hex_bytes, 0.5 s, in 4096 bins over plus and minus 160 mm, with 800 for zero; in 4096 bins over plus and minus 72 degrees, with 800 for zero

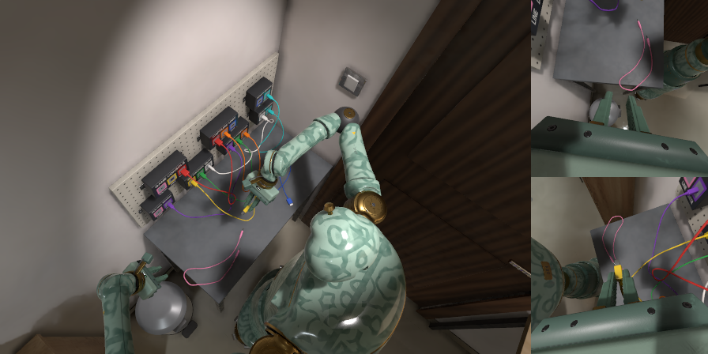R 53 1020 405, -35 87 -36, -72 0 70, 12. L -233 1111 187, 37 86 34, 69 0 -72, 26. Base. Camera 2103, 10 89 45, 99 -11 0

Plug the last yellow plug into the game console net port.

9DFA2173E5FE7FAB66FFF800800800800800800C40800800800
